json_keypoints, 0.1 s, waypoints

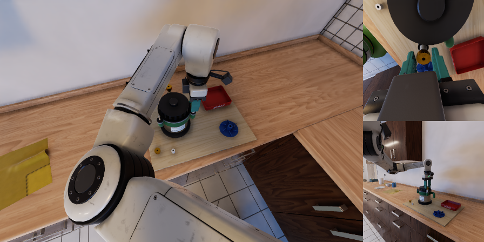R 806 53 196, 0 0 -100, 99 -17 0, 32. Base. Head -14 59. Camera 508 178 601, 50 -13 -86, -25 -97 0
{"arm": {"points": [805.7, 53.0, 316.1, 780.5, 57.7, 196.1, 831.8, 48.9, 196.2]}, "base": [0.0, 0.0, 0.000], "head": [-0.250, 1.026]}

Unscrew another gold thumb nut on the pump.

{"arm": {"points": [805.1, 53.6, 315.6, 789.5, 73.9, 195.5, 821.8, 33.0, 195.7]}, "base": [-0.6, -0.3, 0.000], "head": [-0.248, 1.025]}
